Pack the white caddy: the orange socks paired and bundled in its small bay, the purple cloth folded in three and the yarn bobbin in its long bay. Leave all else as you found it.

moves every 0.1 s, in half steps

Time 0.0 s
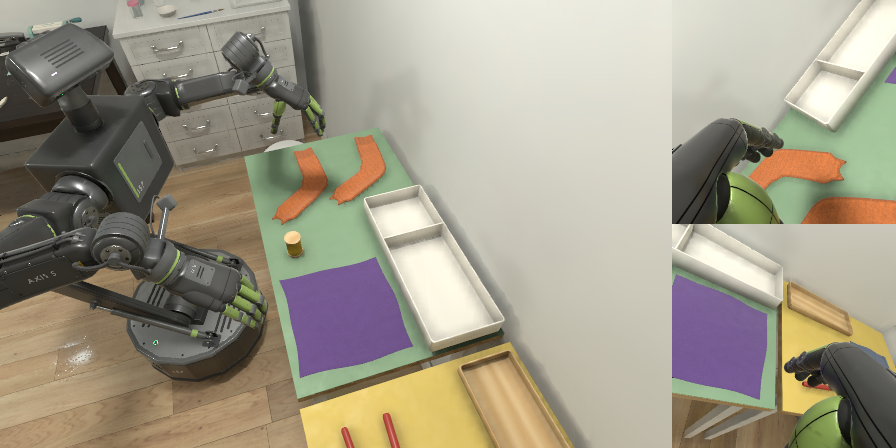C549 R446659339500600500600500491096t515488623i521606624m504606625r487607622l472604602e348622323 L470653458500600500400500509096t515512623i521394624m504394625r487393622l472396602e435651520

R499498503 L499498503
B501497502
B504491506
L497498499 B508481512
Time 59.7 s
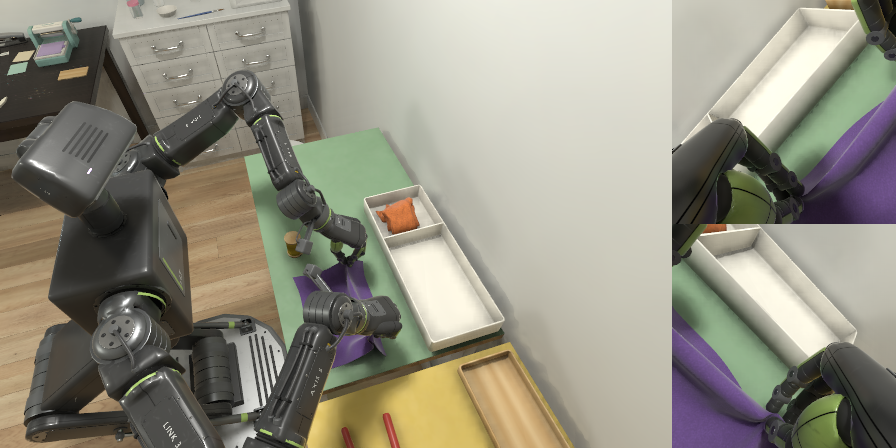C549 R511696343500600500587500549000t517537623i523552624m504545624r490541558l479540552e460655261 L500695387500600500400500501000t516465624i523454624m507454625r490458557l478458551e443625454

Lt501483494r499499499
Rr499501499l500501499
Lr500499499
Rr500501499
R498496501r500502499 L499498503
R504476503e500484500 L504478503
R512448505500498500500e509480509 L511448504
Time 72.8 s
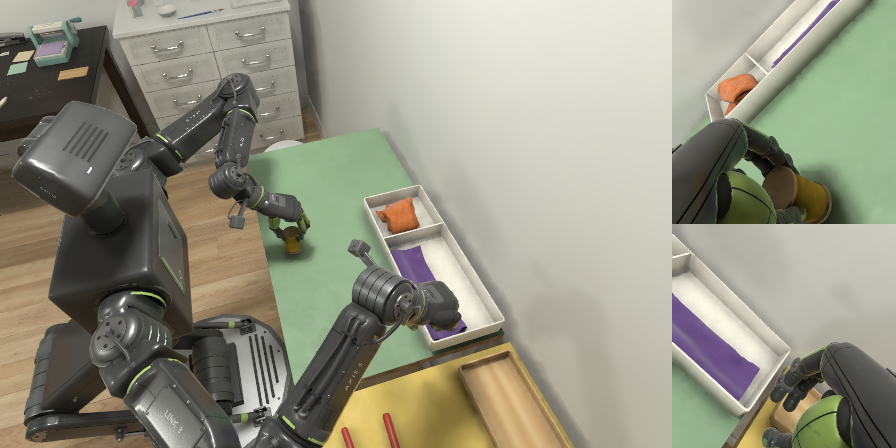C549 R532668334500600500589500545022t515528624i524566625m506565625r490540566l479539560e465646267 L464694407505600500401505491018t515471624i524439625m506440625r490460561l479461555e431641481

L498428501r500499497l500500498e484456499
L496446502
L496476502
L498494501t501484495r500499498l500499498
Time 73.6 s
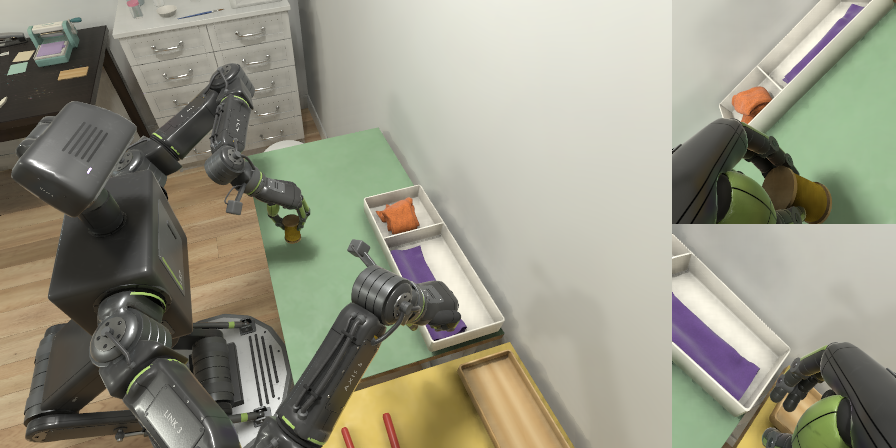C549 R532668334500600500589500545022t515528624i524566625m506565625r490540566l479539560e465646267 L467684406505600500400505491018t515471624i524439625m506440625r490458556l478459551e428634481

L569476495501504497500
L588470493501506497500
L600472491499506498500e523500478
L605480491498506496500e526500472
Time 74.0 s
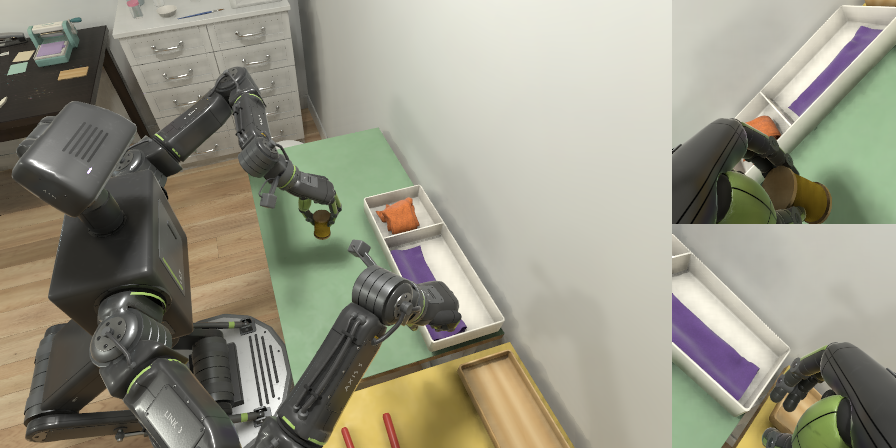C549 R532668334500600500589500545022t515528624i524566625m506565625r490540566l479539560e465646267 L487679404505600500400505495017t515471624i524439625m506440625r490458556l478459551e433634477

L607488490500506496500
L606496493500506496500
L607500492498506496500
L607502492498504496500t500484496m500507497r500499500l500499500
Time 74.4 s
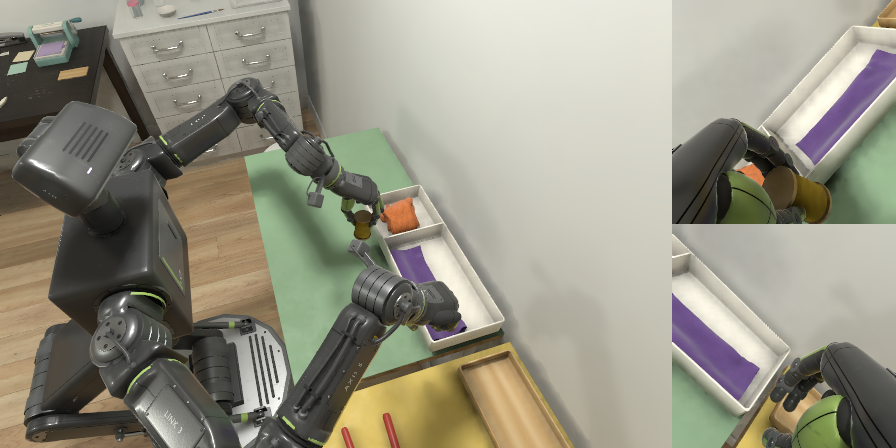C549 R532668334500600500589500545022t515528624i524566625m506565625r490540566l479539560e465646267 L512678402507600500400507500018t515471624i524439625m506440625r490458556l478459551e440637468

L607500490500504496500e537512444
L607500490500506496500e535510439
L605500491499506494500
L605502491499506494500
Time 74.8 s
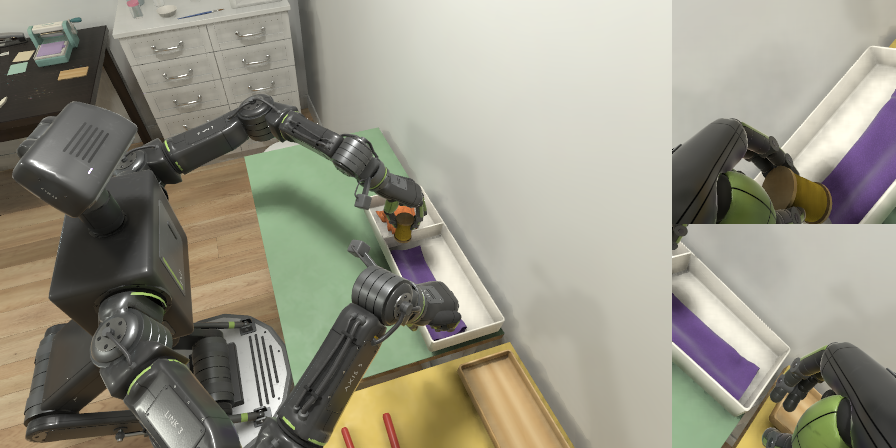C549 R532668334500600500589500545022t515528624i524566625m506565625r490540566l479539560e465646267 L533679400508600500400508503018t515472624i524439625m506440625r490457556l478458551e448640454

L598510492
L585530492500504496500
L562552494
L528570498
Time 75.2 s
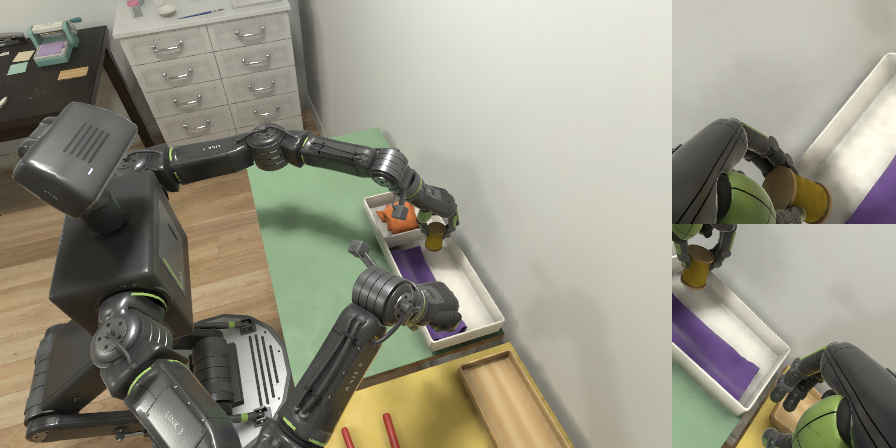C549 R532668334500600500589500545022t515528624i524566625m506565625r490540566l479539560e465646267 L551686399509600499401509507018t515472624i524439625m506440625r490457556l478458551e455647435

L507570501
L499556503t500486496i499507498m499506497
L496536502t500489497i499505499m500505498e501514502
L496514500
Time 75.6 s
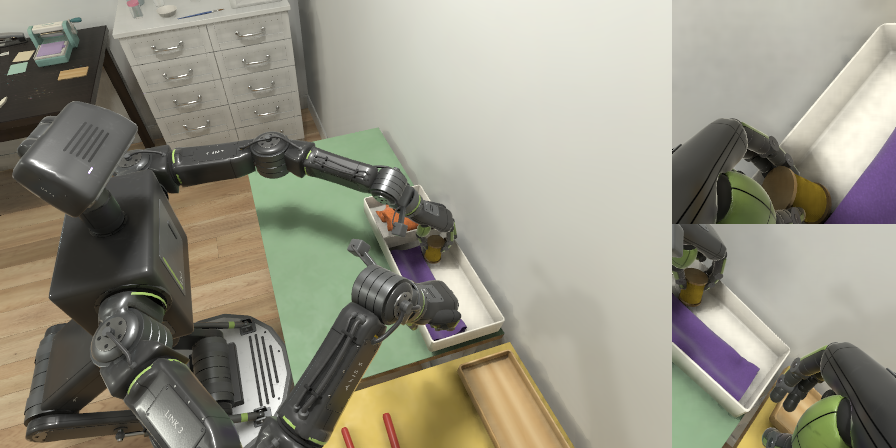C549 R532668334500600500589500545022t515528624i524566625m506565625r490540566l479539560e465645267 L552699399510599500401510506018t514472624i524438625m506439625r490457556l478458551e455654436

L497500499m500505498
hold
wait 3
L496496500
hold
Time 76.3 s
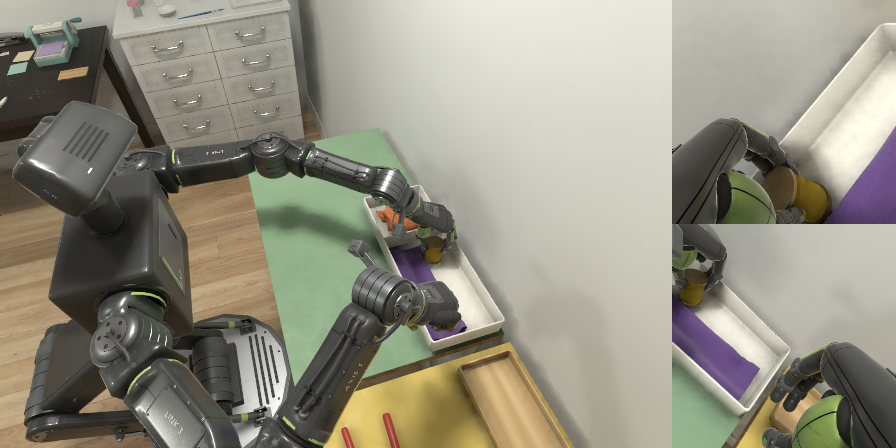C549 R532668334500600500589500545022t515528624i524566625m506565625r490540566l479539560e465645267 L553699398510599500401510506018t514472624i524438625m506439625r490457556l478458551e455654436

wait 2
L496496502t500494499i500503500m500503499
Lt500499500i500501500m500501500
L496494502t500502500i500498500m500498500
L496494502t500504500i499496500m500496500
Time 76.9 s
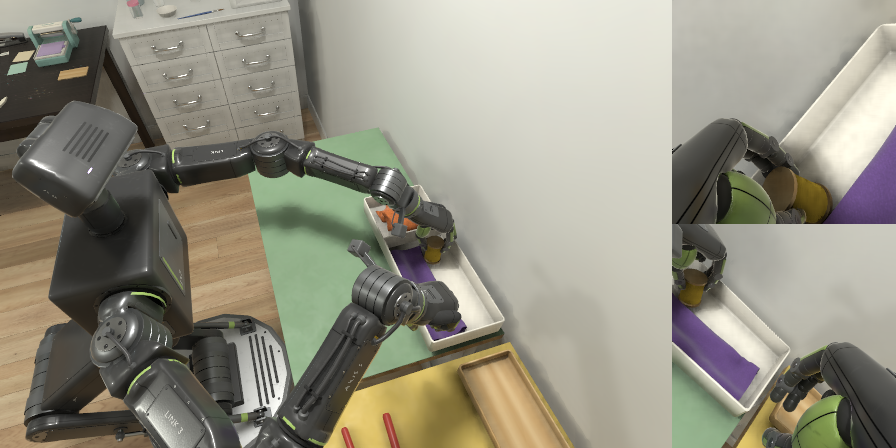C549 R532668334500600500589500545022t515528624i524566625m506565625r490540566l479539560e465645267 L552699398510599500401510506021t514474624i524437626m506439625r490457556l478458551e455653436

L496494502t500508500i500489500m500488500r500501502l500501501
L498490501t501515500i500484499m500483500l501502503
L498468501t501511500i500488499r500502506l501502506
L494444501t501505500r500501504l500501504
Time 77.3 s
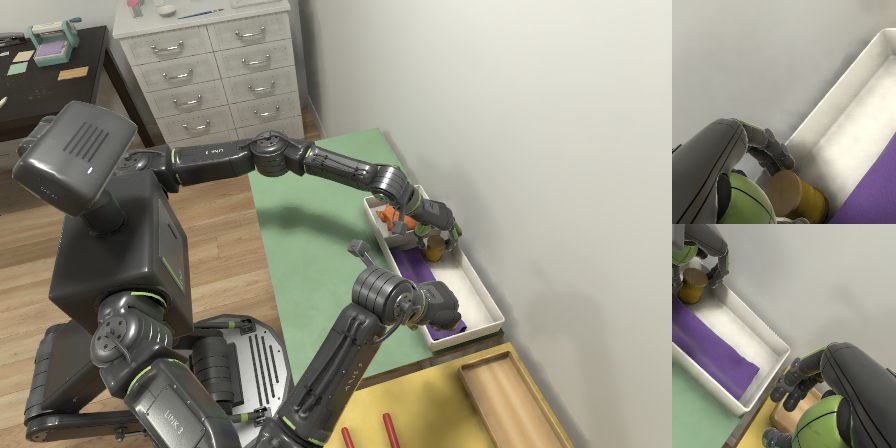C549 R532668334500600500589500545022t515528624i524566625m506565625r490540566l479539560e465645267 L552696398510599499401510506049t515486624i524422625m506423625r490459559l478460554e455652436

L482432509500498500500l500500502
L467430518499492503500t500499500r500500502l500500502
L446436531500486504500t500499500
L426446540501480506500r500500502e473454569
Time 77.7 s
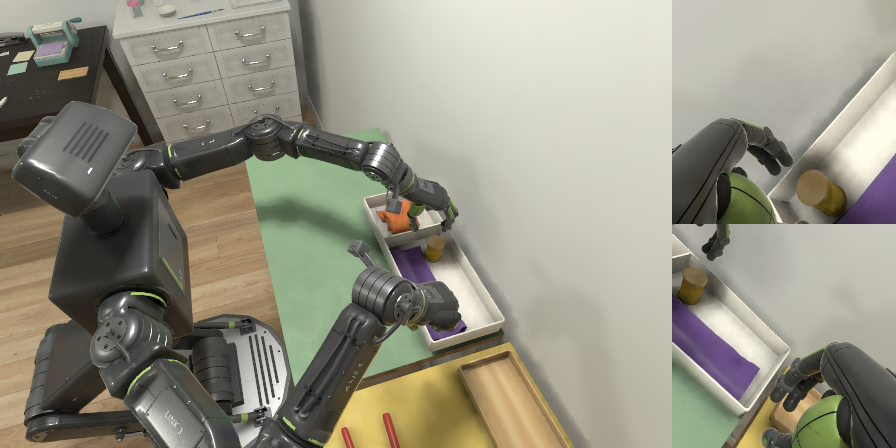C549 R532668334500600500589500545022t515528624i524566625m506565625r490540566l479539560e465645267 L546681402509600500400509501051t515486624i524421625m506420625r490459563l478460557e453644444

L416450548499478507500r500500502l501500501e466452572
L415450548497478508500r500500502l501500501
L414448547500478509500
L416450546500478509500r500501501l500501501
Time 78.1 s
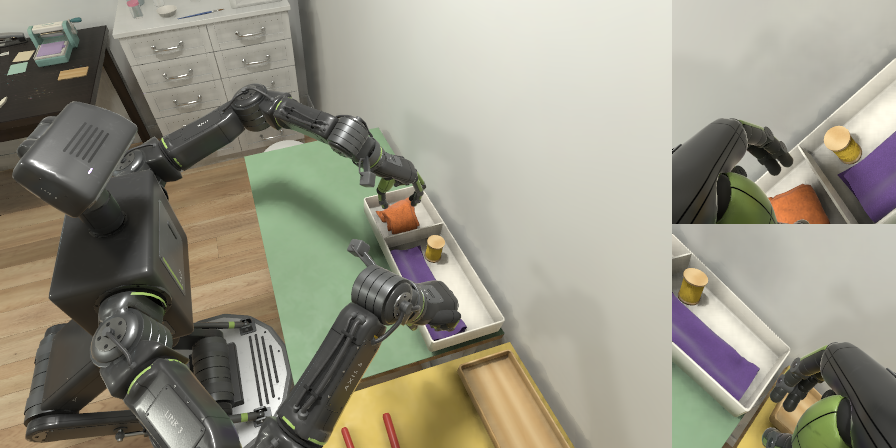C549 R532668334500600500589500545022t515528624i524566625m506565625r490540566l479539560e465646267 L528671412504600500401504484050t515486624i524421625m506420625r490459565l479460559e444634459

L426456540499480507500
L442466533499484507500
L467482518
L487494506499498503500
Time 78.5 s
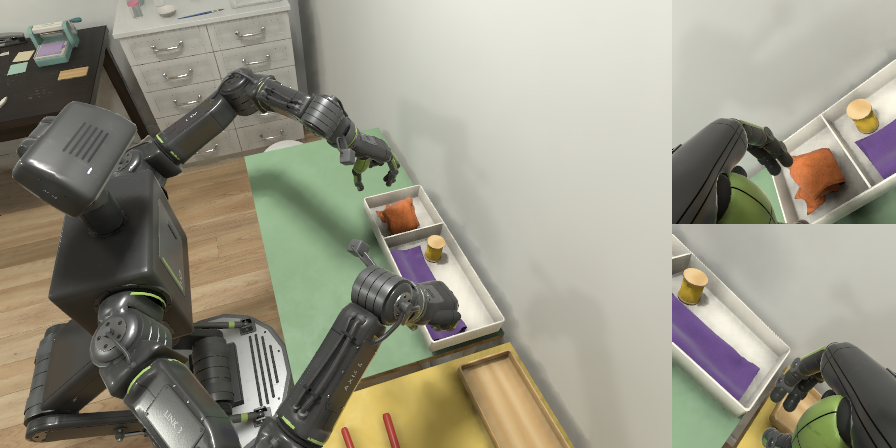C549 R532668334500600500589500545022t515528624i524566625m506565625r490540566l479539560e465646267 L515663419501600500404501472050t515486624i524421625m506420625r490460566l478461559e438630467

hold
hold
hold
hold
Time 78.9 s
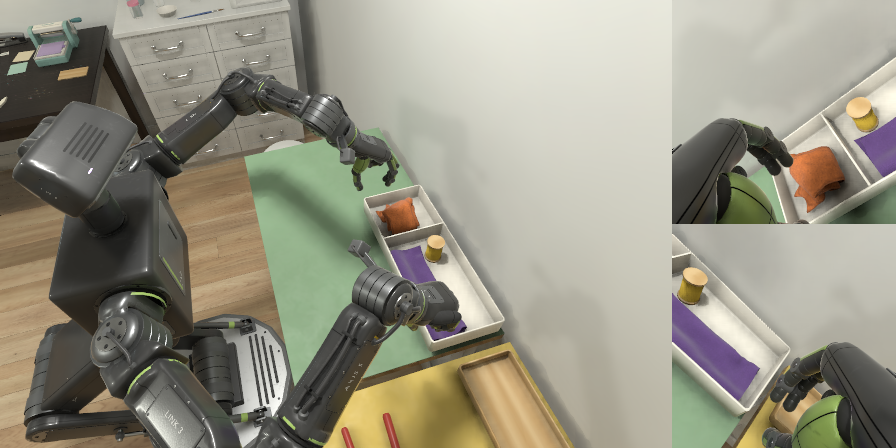C549 R532668334500600500589500545022t515528624i524566625m506565625r490540566l479539560e465646267 L515663419500600500404500472050t515486624i524421625m506420625r490460566l478461559e438630467

hold
hold
hold
hold
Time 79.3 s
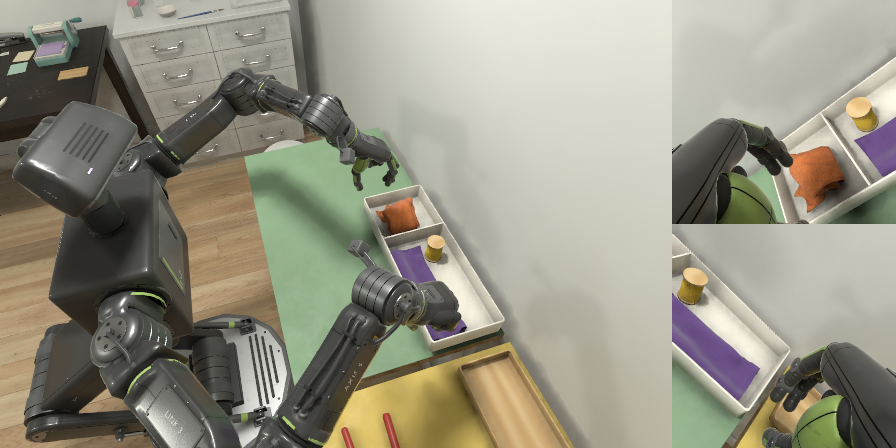C549 R532668334500600500589500545022t515528624i524566625m506565625r490540566l479539560e465646267 L515663419500600500404500472050t515486624i524421625m506420625r490460566l478461559e438630467

hold
